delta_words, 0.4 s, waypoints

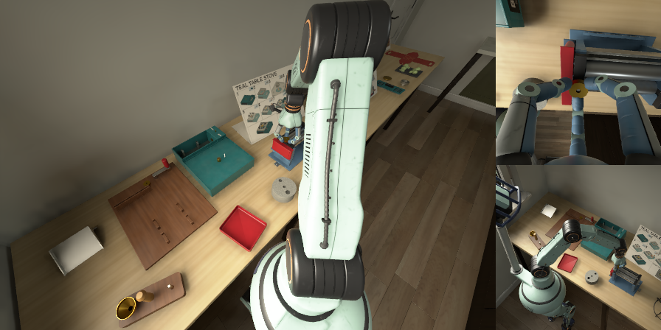R 168 552 598, 1 100 0, 95 -1 30, 21, tips 0 -19 145, 16 8 144, -16 8 145. Base. Camera 700, 0 77 63, 100 0 0

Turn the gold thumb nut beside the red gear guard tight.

R right 1 up 1 away 1 tipaway 1 cw 51 close 15t500512494i482491490m517492490
